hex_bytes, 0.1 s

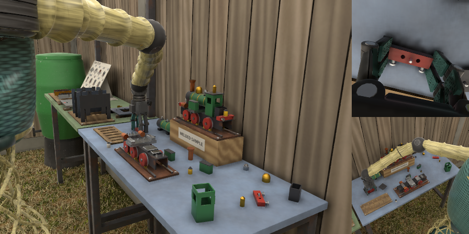R -178 466 1507, 0 100 0, 55 0 -83, 72. Base. Camera 484, 0 26 97, 100 -2 0

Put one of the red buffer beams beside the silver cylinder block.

8018017DD80080080074F800800800
